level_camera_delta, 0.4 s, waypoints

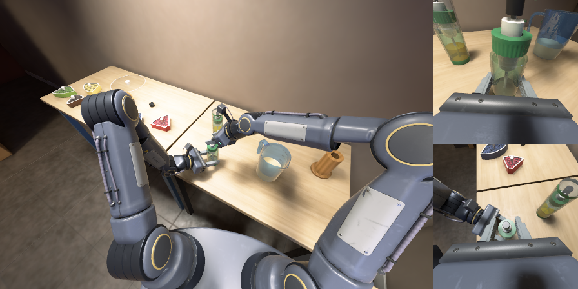R -20 489 438, -58 72 38, 55 1 83, 40. L -14 623 440, 83 35 43, 46 0 -89, 55. Camera 661, 0 77 64, 100 0 0

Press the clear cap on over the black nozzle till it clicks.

R548465514500509499540 L500500500500500500488
